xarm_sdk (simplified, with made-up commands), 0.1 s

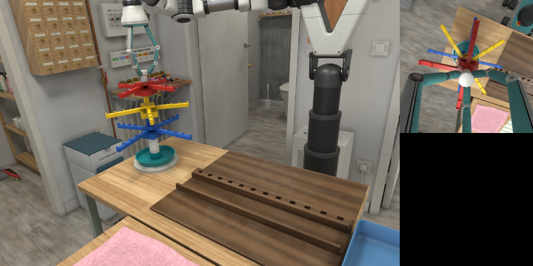R 528 -468 1197, 0 0 -100, 16 99 0, 26, tips 0 -19 198, 17 10 198, -16 11 198. Base. Camera 1140 268 1339, -71 -59 -38, -61 79 -7
arm.set_servo_cartesian([528.3, -468.2, 1197.2, 179.8, 0.0, 170.7])
arm.set_gripper_position(126)
arm.move_thumb(0.0, -19.3, 197.9)
arm.move_index(16.6, 9.7, 198.1)
arm.move_middle(-16.2, 10.8, 198.2)
base.move(0.0, 0.0, 0.0)

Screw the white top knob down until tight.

arm.set_servo_cartesian([529.1, -467.5, 1196.7, 179.8, -0.1, 133.7])
arm.set_gripper_position(162)
arm.move_thumb(0.0, 13.0, 185.0)
arm.move_index(-24.3, -13.2, 176.2)
arm.move_middle(22.5, -15.9, 176.4)
base.move(0.0, -0.1, 0.0)
